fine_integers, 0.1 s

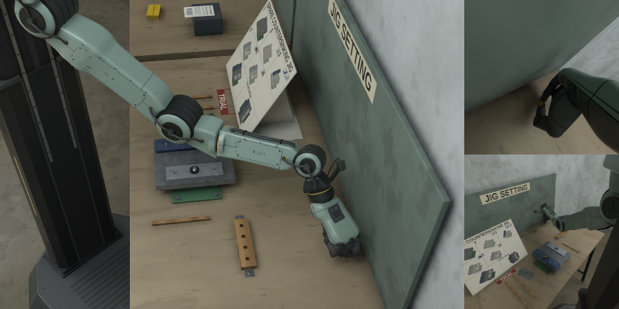R 805 272 15, 1 0 -100, 98 -22 1, 3, tips 22 39 128, 24 71 131, 8 52 78, -14 50 70. Base. Camera 1232 -551 1223, -50 51 -70, 71 70 0
80482,27182,1484,24488,19622,81,313,2214,3933,12819,2413,7064,13062,824,5249,7810,-1352,4958,7024,0,0,0

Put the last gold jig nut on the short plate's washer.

78599,26755,2568,23916,20393,-32,0,2252,4305,12650,2510,6740,12914,824,5349,7610,-1353,5027,6860,0,0,1
